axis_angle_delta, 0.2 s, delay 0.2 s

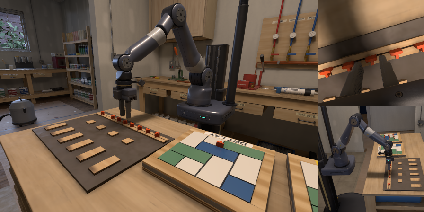R 540 -123 59, 0 0 -100, 3 100 0, 30. Base. Camera 968 419 290, -75 -61 -27, -63 77 2

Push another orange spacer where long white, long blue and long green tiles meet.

position: 0.1 0.0 -2.3
base: 0.0 0.0 0.0
